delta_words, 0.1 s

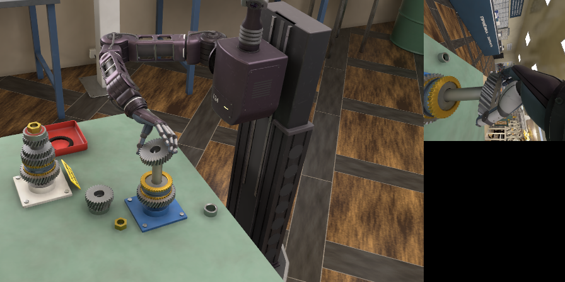R -71 777 1031, 10 73 -67, 94 -28 -17, 81, tips 13 -11 102, 18 90 103, 3 89 105, -10 86 102, -23 84 88. Base. Camera 992, 6 58 81, 100 -10 0

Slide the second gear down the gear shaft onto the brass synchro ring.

R left 2 down 1 tipaway 0 close 10t502538502i499475504m500488501r500501500l500501500 B500500500
